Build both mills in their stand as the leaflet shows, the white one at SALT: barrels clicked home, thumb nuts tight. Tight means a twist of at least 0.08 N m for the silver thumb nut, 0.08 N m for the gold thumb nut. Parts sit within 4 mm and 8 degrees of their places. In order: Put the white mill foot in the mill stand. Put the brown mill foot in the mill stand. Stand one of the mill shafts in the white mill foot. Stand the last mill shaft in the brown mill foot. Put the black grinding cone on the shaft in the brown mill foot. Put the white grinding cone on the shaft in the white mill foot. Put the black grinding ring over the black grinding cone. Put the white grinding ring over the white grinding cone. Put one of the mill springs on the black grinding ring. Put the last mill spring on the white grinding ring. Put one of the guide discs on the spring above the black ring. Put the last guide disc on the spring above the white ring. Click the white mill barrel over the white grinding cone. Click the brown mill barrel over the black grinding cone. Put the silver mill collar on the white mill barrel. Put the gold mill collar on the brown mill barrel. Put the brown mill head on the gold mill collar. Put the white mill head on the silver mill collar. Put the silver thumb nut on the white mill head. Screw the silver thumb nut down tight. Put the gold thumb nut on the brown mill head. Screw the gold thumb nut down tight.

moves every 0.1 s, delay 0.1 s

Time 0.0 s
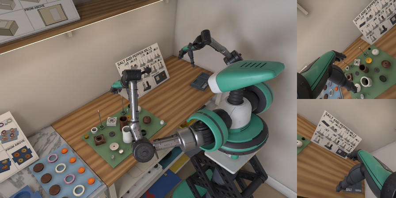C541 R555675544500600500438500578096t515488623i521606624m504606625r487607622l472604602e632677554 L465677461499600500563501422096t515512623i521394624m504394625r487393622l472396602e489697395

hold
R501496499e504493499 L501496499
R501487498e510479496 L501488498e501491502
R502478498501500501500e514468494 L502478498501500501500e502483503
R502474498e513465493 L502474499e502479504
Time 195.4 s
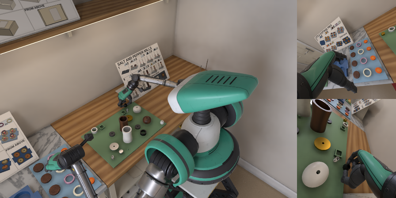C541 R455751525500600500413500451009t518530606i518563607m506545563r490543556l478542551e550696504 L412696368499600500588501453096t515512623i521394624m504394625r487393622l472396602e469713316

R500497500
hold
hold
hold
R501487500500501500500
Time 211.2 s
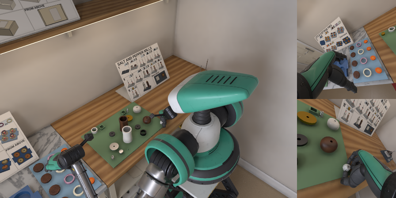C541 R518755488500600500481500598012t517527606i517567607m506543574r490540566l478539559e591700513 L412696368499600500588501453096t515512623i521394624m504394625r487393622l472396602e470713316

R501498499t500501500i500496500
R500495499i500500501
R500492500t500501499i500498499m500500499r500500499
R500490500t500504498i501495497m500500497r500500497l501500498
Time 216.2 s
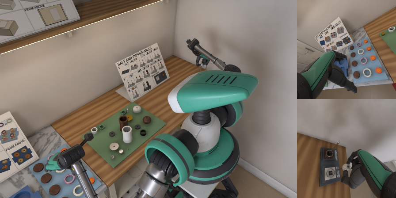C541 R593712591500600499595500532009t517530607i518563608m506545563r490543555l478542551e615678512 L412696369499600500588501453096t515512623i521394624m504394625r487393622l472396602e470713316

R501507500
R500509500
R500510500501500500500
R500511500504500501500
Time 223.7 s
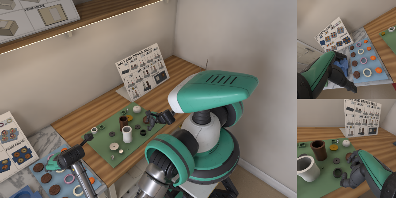C541 R494738468456590496490499599020t517522607i517572608m506544574r490540566l479540559e570703510 L412696368499600500588501453096t515512623i521394624m504394625r487393622l472396602e470712316

hold
hold
Rt500500501i500501502
Rt501495508i499508510
Rt501484516i498520516
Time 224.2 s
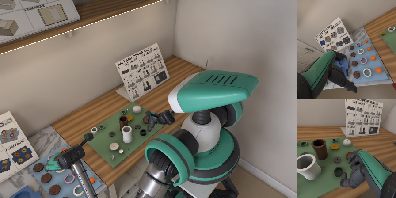C541 R494739467457590495489500599021t517522607i517572608m506544574r490540566l479540559e570703510 L412696368499600500588501453096t515512623i521394624m504394625r487393622l472396602e470713316

Rt501473515i499526513
Rt497472507i500520505
Rt499483501
Rt498493499i500506499
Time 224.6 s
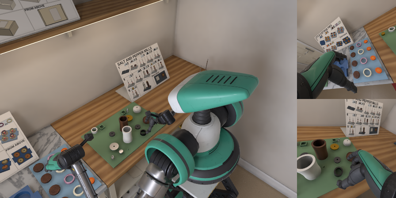C541 R494739467457590495489500599061t517496624i515600625m506544574r490540566l479540559e570703510 L412696368499600500588501453096t515512623i521394624m504394625r487393622l472396602e470713316

Rt499497499i500504499
hold
hold
hold
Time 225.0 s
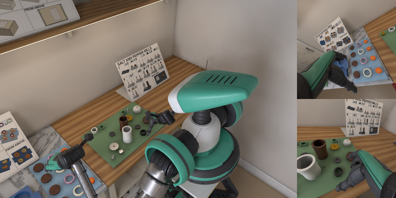C541 R494739467457590495489500599071t515489623i515605624m506544574r490540566l479540559e570703510 L412696368499600500588501453096t515512623i521394624m504394625r487393622l472396602e470713316

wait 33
Rt500506502i500494502
Rt500514502i500487502
Rt500517501i500483501
Ri500488500
Rt500510500i500490500
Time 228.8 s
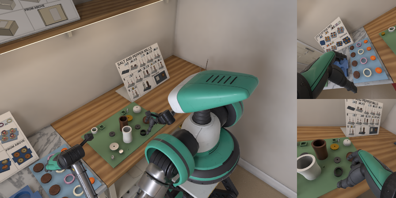C541 R494739467457590495489500599052t515500625i515592626m506544574r490540566l479540559e570703510 L412696368499600500588501453096t515512623i521394624m504394625r487393622l472396602e470713316

Rt500507500i500495500
Rt500507500i500495500
Rt500503500i500498500
Rt501512499i501489499m500500498r500501498l500500499
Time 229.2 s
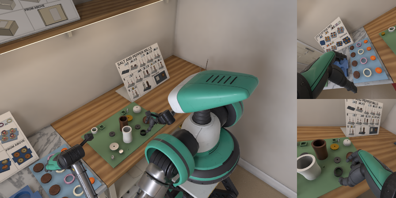C541 R494739467457590495489500599037t515511624i515583625m506544574r490540566l479540559e570703510 L412696368499600500588501453096t515512623i521394624m504394625r487393622l472396602e470713316

Rt500501500i500498500m500500501r500501500l500499500
R500500500i500501500m500500501
R496507499r500500501l500500501
R490515498
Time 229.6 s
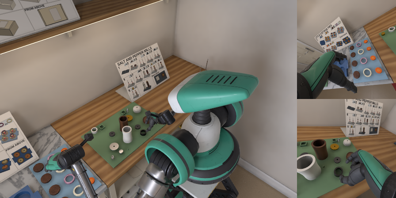C541 R494739467457590495489500599029t515517624i515577625m506544574r490541565l479539559e570703510 L412696368499600500588501453096t515512623i521394624m504394625r487393622l472396602e470713316

R488519498501500500500
R488520498
R493518498
R497513499
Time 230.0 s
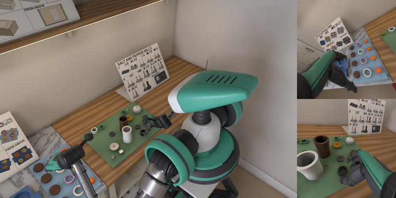C541 R489746466457590496489500599033t515513624i515580625m506544574r490541566l478539560e567707507 L412696368499600500588501453096t515512623i521394624m504394625r487393622l472396602e470713316

R500507500e500500501
R500503500
hold
hold
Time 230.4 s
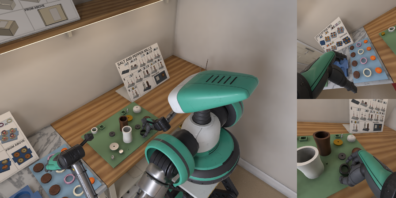C541 R488750466457590496489500599033t515513624i515580625m506544574r490541566l478539560e567708507 L412696368499600500588501453096t515512623i521394624m504394625r487393622l472396602e470713316

hold
Rt500506500i500496500
Ri500495500
Rt500506500i500495500
Rt500504500i500495500
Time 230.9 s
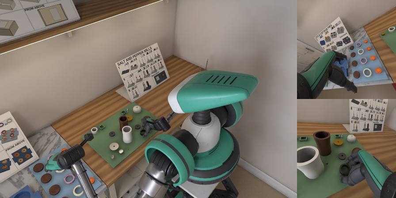C541 R488750466457590496489500599028t515517624i515577625m506544574r490541566l478539560e567708507 L412696368499600500588501453096t515512623i521394624m504394625r487393622l472396602e470713316

Rt500504500i500495500
Ri500495500
Rt500499500i500498500
Rt500505499i500494499m500500499r500500499l501500499
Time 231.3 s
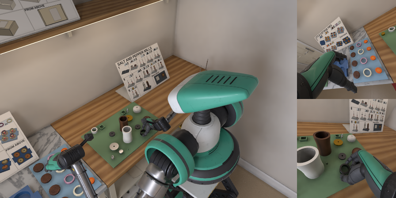C541 R488750466457590496489500599022t515521625i515572626m506544574r490541566l478539560e567708507 L412696368499600500588501453096t515512623i521394624m504394625r487393622l472396602e470713316

Rt500513497i501488497m500500497r500500497l501500497
Rt501520495i502482495
Rm500500497r500500497l501500497
Ri502482496m500500497r500500497l501500497
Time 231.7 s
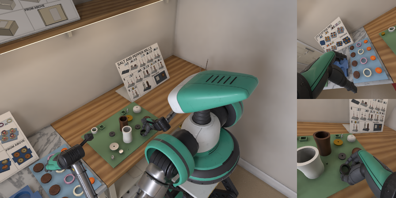C541 R488750466457590496489500599019t514523624i515570625m506544572r490540563l479539557e567708507 L412696368499600500588501453096t515512623i521394624m504394625r487393622l472396602e470713316

R500498500t502518496m500500497
R500496500m500500497r500500497l500500498
R500492500
R500487500i503482495m500500497r500501497l500500498
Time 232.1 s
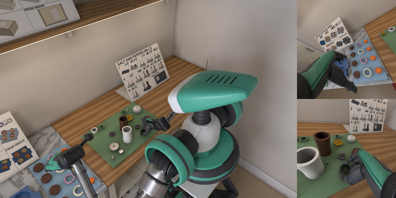C541 R488749466457590496489500599019t514523624i515570625m506544568r490540560l479539554e567707507 L412696368499600500588501453096t515512623i521394624m504394625r487393622l472396602e470713316

R500483500
R500479500m500500497r500501498l500501498
R501480500
R500489500
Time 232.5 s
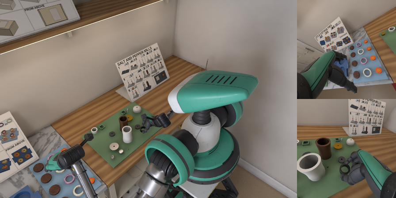C541 R488742466457590495489500599019t514523624i516570625m506544565r490541557l479540552e566706508 L412696368499600500588501453096t515512623i521394624m504394625r487393622l472396602e470713316

R500497500t503518496m500501498r499501499l500501499e499496502
R500499500
hold
R502499504500501500500
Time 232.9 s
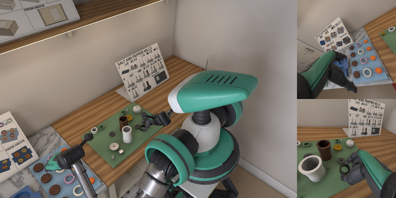C541 R488740466457590496489500599020t515522624i516570625m506545563r490542556l478541551e565704508 L412696368499600500588501453096t515512623i521394624m504394625r487393622l472396602e470713316

R506496514500504500500
R512492526500507500500
R518489539500511500500e530489512
R521487547500513500500e535485513
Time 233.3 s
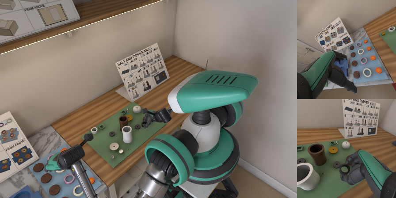C541 R492738474456590499496500600020t515522624i516570625m506545562r490542556l478541551e570703510 L412696368499600500588501453096t515512623i521394624m504394625r487393622l472396602e470713316

R522485550500514501500e537485511
R522486550500514500500e537486508
R522486550500514500500e535485505
R522485550500514500500e533484503
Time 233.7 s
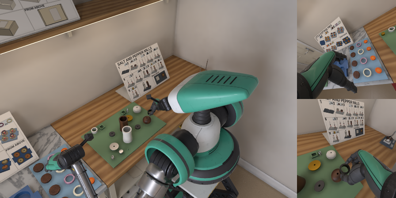C541 R501732495457590507516500599020t515522624i516570625m506545562r490542556l478541551e585697514 L412696368499600500588501453096t515512623i521394624m504394625r487393622l472396602e470713316

R522486550500514499500e530486502
R522486551501514499500e528486500
R523486550501514500500e525487498
R524485550501513500500e525487497
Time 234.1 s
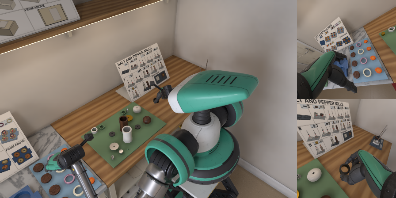C541 R510726517459590516536500593020t515522624i516570625m506545562r490542556l478541551e598691515 L412696368499600500588501453096t515512623i521394624m504394625r487393622l472396602e470713316

R526486548500513500500e524487497
R528486547500512500500
R530487546500511500500
R532487545500511500500
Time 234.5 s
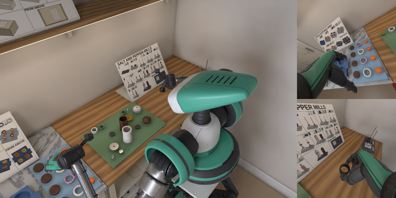C541 R521721537462590523552500586020t515522624i516570625m506545562r490542556l478541551e609685514 L412696368499600500588501453096t515512623i521394624m504394625r487393622l472396602e469713316

R534487544500511500500
R535487543501510499500
R537488541501508500500
R538488540501508500500
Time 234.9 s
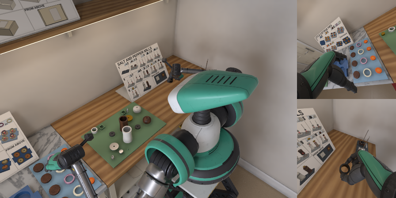C541 R536715556467590528564500577020t515522624i516570625m506545562r490542556l478541551e618682511 L412696368499600500588501453096t515512623i521394624m504394625r487393622l472396602e469713316

R540488539500507500500
R542489537500506500500
R544489535501506500500
R545490534501505500500
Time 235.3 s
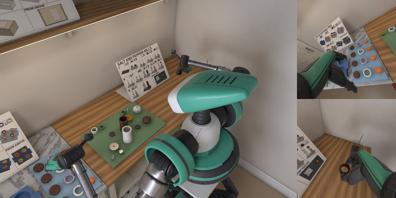C541 R553711573469590531571500570020t515522624i516570625m506545562r490542556l478541551e626678506 L412696368499600500588501453096t515512623i521394624m504394625r487393622l472396602e469713316

R546490532500504500500
R547490531500504500500
R548491530501504500500
R548491530501503500500
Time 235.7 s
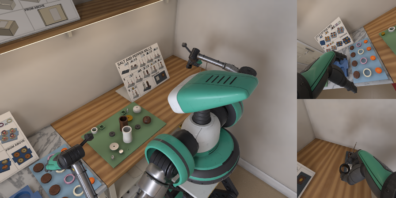C541 R570707585471590532575500567020t515522624i516570625m506545562r490542556l478541551e633675502 L412696368499600500588501453096t515512623i521394624m504394625r487393622l472396602e469713316

R548490529500503500500
R548490529500503500500
R548491529501503499500
R548492529501503499500
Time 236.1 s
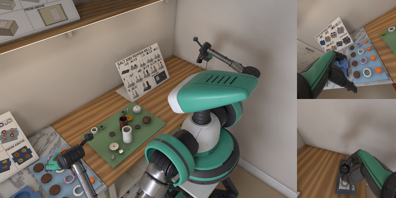C541 R593703599472590534578500563020t515523624i516570625m506545562r490542556l478541551e636673499 L412696368499600500588501453096t515512623i521394624m504394625r487393622l472396602e469713316

R547492529500503500500
R541497526500503500500
R527507517
R513513508
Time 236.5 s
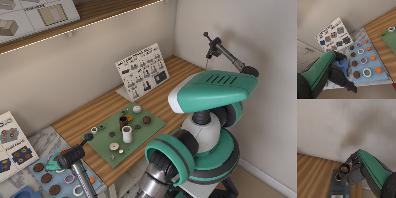C541 R611702611474590534580501560020t515523624i516570625m506545562r490542556l478541551e635673500 L413696368499600500588501453096t515512623i521394624m504394625r487393622l472396602e469713316

R504509502
hold
hold
hold
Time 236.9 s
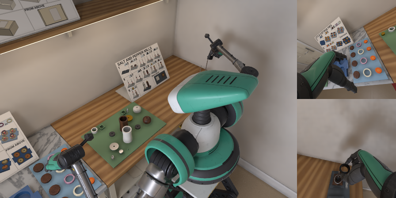C541 R613705612474590535580500560020t515523624i516570625m506545562r490542556l478541551e635674500 L412696368499600500588501453096t515512623i521394624m504394625r487393622l472396602e469713316

hold
R494501505501501500500
R489502510
R490508508
R496515503
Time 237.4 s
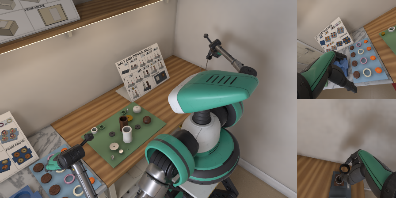C541 R611705614474590536581500559020t515523624i516570625m506545562r490542556l478541551e632675502 L413696368499600500588501453096t515512623i521394624m504394625r487393622l472396602e469713316

R500525500
R501533500
R500537500
R499538500
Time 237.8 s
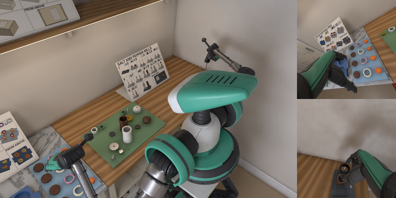C541 R610713615474590536581499559020t515523624i516570625m506545562r490542556l478541551e632676502 L412696368499600500588501453096t515512623i521394624m504394625r487393622l472396602e469713316

R498537500
R499536500
R500531500
R501524500
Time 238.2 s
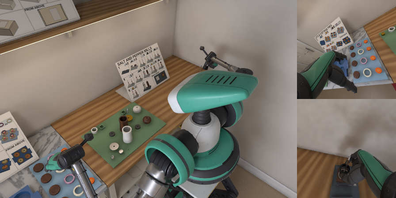C541 R609731615474590536581500559020t515523624i516570625m506545562r490542556l478541551e631678503 L412696368499600500588501453096t515512623i521394624m504394625r487393622l472396602e469713316

R500514499
hold
hold
hold
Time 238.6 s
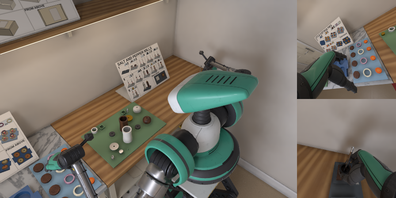C541 R609738615474590536581500559020t515523624i516570625m506545562r490542556l478541551e630680504 L412696369499600500588501453096t515512623i521394624m504394625r487393622l472396602e469713316

hold
hold
R502502501497500504500
R503505501493500508500
R503506501492500511500
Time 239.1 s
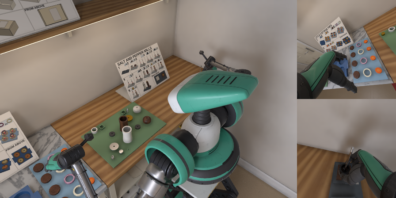C541 R609738615472590535581502559020t515523624i516570625m506545562r490542556l478541551e630680504 L412696368499600500588501453096t515512623i521394624m504394625r487393622l472396602e469713316

R503506501493500510500
R502505501495500506500t503518496r500501499l500501500
R501505501
R502504501
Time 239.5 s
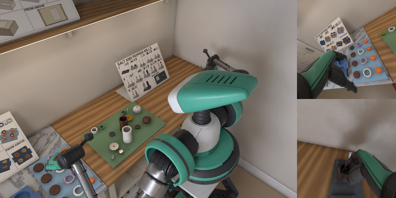C541 R610741616461588526580518558020t515523624i516570625m506545562r490542556l478541551e627682506 L412696368499600500588501453096t515512623i521394624m504394625r487393622l472396602e469713316

R504502502501500499500
R501502501504500495500
R498503499507500490500
R497503497508500489500
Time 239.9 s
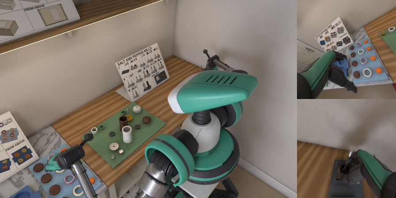C541 R611742616463589527580515558020t516522624i516569625m506545562r490543556l478542551e627682506 L412696368499600500588501453096t515512623i521394624m504394625r487393622l472396602e469713316

R496504497507500491500
R497503498504500495500
hold
hold
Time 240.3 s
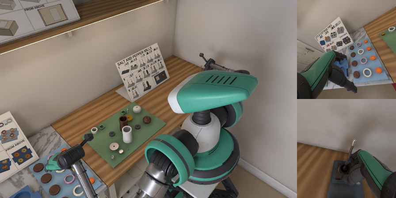C541 R610743615474590536581499559020t517522624i516570625m506545562r490543556l478542551e629681504 L412696368499600500588501453096t515512623i521394624m504394625r487393622l472396602e469713316

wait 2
Rt500510498i500491498
Rt500499500i500499500
Ri500501500
Rt500499500i500501500
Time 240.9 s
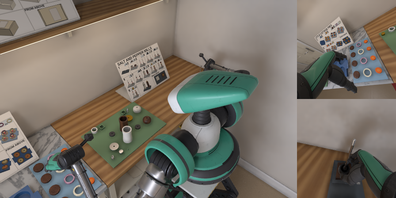C541 R610743615475590536581499559021t517522624i515570625m506545562r490543556l478542551e629681504 L412696368499600500588501453096t515512623i521394624m504394625r487393622l472396602e469713316

Rt500498500i500502500
Rt500497500i500503500
Rt499492500i500509500m500499504r500499504l501498502
Rt499494500i500510500m500499506l500499502
Rt499496500m500500507r500498507l500499504
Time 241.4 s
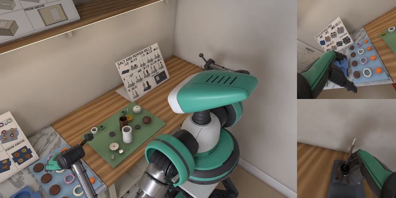C541 R610744615474590536581500559031t516515624i516578625m506544565r490542558l478541552e629681504 L412696368499600500588501453096t515512623i521394624m504394625r487393622l472396602e469713316

Rt499499500i499501500m500500506l500499503
R500493500m500500505r500501503l501498504
R500482500m500500504r500500502l501499503
R500467500i500499500r500500502l501500504
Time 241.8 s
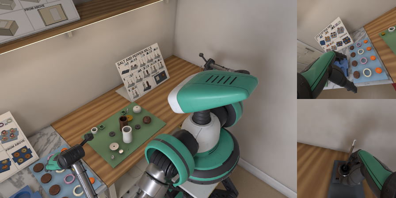C541 R610742615474590536581500559034t515513624i515581625m506544572r490541563l478539557e629681504 L412696368499600500588501453096t515512623i521394624m504394625r487393622l472396602e469713316

R500453500l501500502
R501445500r500499501
R500443500r500499501l500500501
R497443499
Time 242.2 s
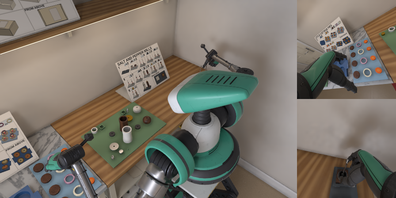C541 R610722615474590536581500559034t515513624i515580625m506544574r490540565l479539559e631677503 L412696368499600500588501453096t515512623i521394624m504394625r487393622l472396602e469713316

R493444497500499500500
R484450492500498500500
R472458485500497500500
R461471479500495500500
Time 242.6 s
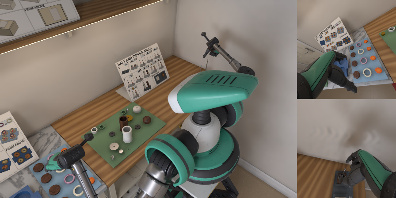C541 R606700613474590535580499560034t515513624i515580625m506544574r490540566l478539560e631675503 L412696368499600500588501453096t515512623i521394624m504394625r487393622l472396602e469713316

R454487475500494500500
R451500474500494500500
R450508473499494500500
R450511473499494501500
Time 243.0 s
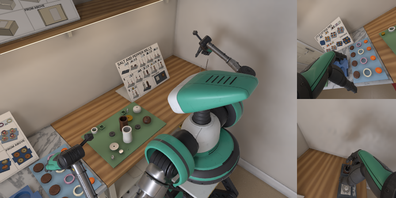C541 R586695602472590534575499567034t515513624i515580625m506544574r490540566l478539560e631675503 L412696368499600500588501453096t515512623i521394624m504394625r487393622l472396602e469713316

R450512473499494501500
R450512473499494500500
R450512473500494500500
R451511473500494500500e488504509
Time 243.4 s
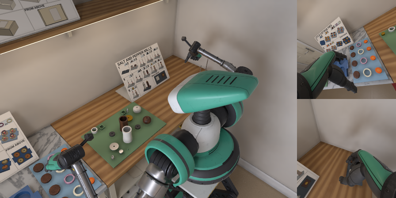C541 R566699591469590531569499572034t515513624i515580625m506544574r490540566l478539560e629677505 L412696368499600500588501453096t515512623i521394624m504394625r487393622l472396602e469713316

R451511473499494500500e485505509
R451510473499493501500
R451512472499493500500
R452511472500493500500
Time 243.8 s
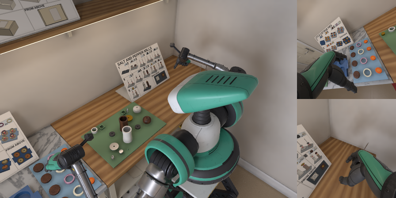C541 R545704579466590527562500578034t515513624i515580625m506544574r490540566l478539560e622679509 L412696368499600500588501453096t515512623i521394624m504394625r487393622l472396602e469713316

R452511471500493500500
R452511471500492500500
R452511470500492501500
R454511469500491501500
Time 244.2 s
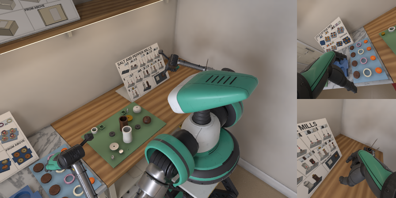C541 R524709566463590524553499585034t515513624i515580625m506544574r490540566l478539560e611684513 L412696368499600500588501453096t515512623i521394624m504394625r487393622l472396602e469713316

R454512469499490500500e472508506
R455512468499490500500e470507505
R455511468500490500500e470508503
R456511467500489500500e470509501
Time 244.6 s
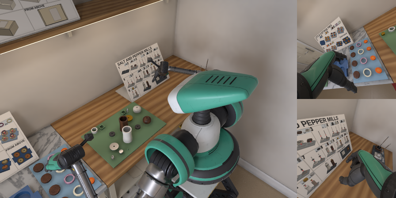C541 R505714553460590518541500591034t515513624i515580625m506544574r490540566l478539560e599688516 L412696368499600500588501453096t515512623i521394624m504394625r487393622l472396602e469713316

R456512466500488501500e470509500
R457513466500487501500e470510499
R457512465500487500500e470509497
R458511465500487500500e470508496
